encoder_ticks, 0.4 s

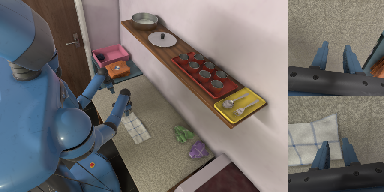R joints -45 32 59 -1 -93 44, 466 159 55, 0 -3 -100, -1 100 -3, 30. L joints 27 3 113 7 -102 -34, 454 377 123, 26 0 -97, 16 99 4, 35. Torso joints 730. Base. Camera 106 -534 1147, 40 53 -75, 84 -53 7
1539,2416,2720,2033,992,2551,30,2355,2078,3336,2124,882,1657,35,730,0,0,2048

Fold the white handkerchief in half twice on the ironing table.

1540,2417,2692,2033,1020,2550,30,2354,2078,3337,2124,882,1657,35,730,0,0,2048
